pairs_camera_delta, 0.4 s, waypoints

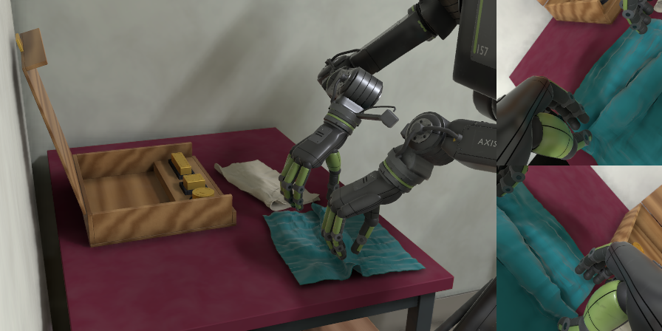R 125 62 1184, -2 93 37, -85 18 -49, 61, tips 15 9 125, 21 85 126, 4 85 126, -12 85 121, -27 85 110. L 163 129 1014, -3 93 37, 99 7 -10, 7, tips 15 -37 124, 21 -60 126, 4 -59 126, -13 -59 122, -29 -61 111. Base. Camera 546, 1 -93 -37

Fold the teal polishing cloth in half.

R: position x=+3 y=+1 z=-3 rotation rx=-0.2 ry=+0.2 rz=-0.6 grip=-14 thumb thumb_x=+0 thumb_y=+7 thumb_z=+0 index index_x=+0 index_y=-9 index_z=+0 middle middle_x=+0 middle_y=-9 middle_z=+0 ring ring_x=+0 ring_y=-9 ring_z=+0 little little_x=-1 little_y=-4 little_z=+0 | L: position x=+1 y=-2 z=+3 rotation rx=+0.2 ry=-0.5 rz=-0.1 grip=+37 thumb thumb_x=-1 thumb_y=+20 thumb_z=+0 index index_x=+0 index_y=-17 index_z=-1 middle middle_x=+0 middle_y=-18 middle_z=-1 ring ring_x=+0 ring_y=-18 ring_z=-1 little little_x=+2 little_y=-18 little_z=-2 | base forward=+0 left=+0 turn_left=+0.0
